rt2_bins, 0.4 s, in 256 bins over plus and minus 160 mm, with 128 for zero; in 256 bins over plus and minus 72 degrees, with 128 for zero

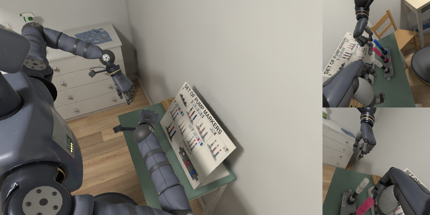R 400 140 200, 9 33 -94, 49 81 33, 0, tips 21 44 80, 18 45 123, 6 43 74, -10 40 66, -22 38 59. L 360 327 204, 0 0 -100, -34 94 0, 29, tips 15 -16 124, 15 -77 125, 7 -43 74, -10 -40 66, -21 -39 60. Camera 243 -423 929, 26 63 -73, 91 -41 -3

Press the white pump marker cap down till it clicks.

0 131 169 123 128 128 128 255 128 128 128 128 128 128 128 128 128 128 128 128 128 128 128 128 128 128 128 128 128 178 128 128 128 128 128 128 128 128 128 128 128 128 128 128 128
